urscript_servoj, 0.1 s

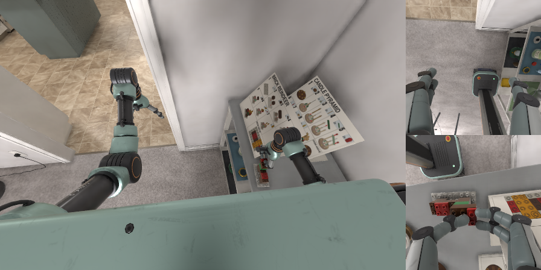R joints -12 28 106 28 -94 13, 347 -355 89, -3 2 -100, 100 -9 -3, 9, tips 0 -15 130, 12 11 131, -12 11 131. L joints 34 -1 79 -1 -113 90, 577 227 232, 0 0 -100, 0 -100 0, 126, tips 0 75 145, 12 -74 147, -12 -74 147. Torso joints 930. Base. Camera 117 -7 817, 49 -5 -87, -10 -99 0
servoj([-0.2162, 0.4857, 1.8548, 0.4963, -1.6352, 0.2225]) # right
rq_move(237) # right
set_thumb([0.000, -0.015, 0.130]) # right
set_index([0.012, 0.011, 0.131]) # right
set_middle([-0.012, 0.011, 0.131]) # right
servoj([0.5930, -0.0251, 1.3712, -0.0220, -1.9649, 1.5778]) # left
rq_move(0) # left
set_thumb([0.000, 0.075, 0.145]) # left
set_index([0.012, -0.074, 0.147]) # left
set_middle([-0.012, -0.074, 0.147]) # left
set_torso([0.930])
set_base([0.000, 0.000, 0.0000])

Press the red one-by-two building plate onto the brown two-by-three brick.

servoj([-0.2185, 0.4938, 1.8679, 0.5041, -1.6431, 0.2310]) # right
rq_move(255) # right
set_thumb([0.000, 0.000, 0.119]) # right
set_index([0.012, -0.002, 0.124]) # right
set_middle([-0.012, -0.001, 0.124]) # right
servoj([0.5927, -0.0249, 1.3731, -0.0217, -1.9663, 1.5777]) # left
set_base([0.000, 0.000, -0.0001])
